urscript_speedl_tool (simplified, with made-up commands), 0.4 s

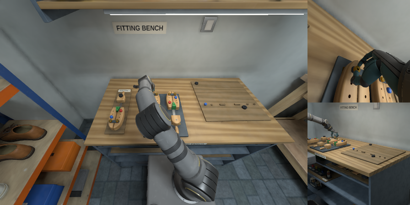R -17 559 565, 0 100 -1, 40 0 92, 10, tips 14 23 90, 15 53 92, 5 38 53. Base. Head 0 49. Camera 622, 0 76 65, 100 0 0

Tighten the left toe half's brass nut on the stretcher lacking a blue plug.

speedl(in_tool([0.004, 0.001, 0.003, 0.02, 0.00, -1.90]), a=5)
rq_move(214)
set_thumb([0.001, 0.000, 0.000])
set_index([0.000, 0.009, -0.003])
set_middle([0.000, 0.000, 0.013])
set_base([0.000, 0.000, 0.000])
set_head([0.00, 0.00])
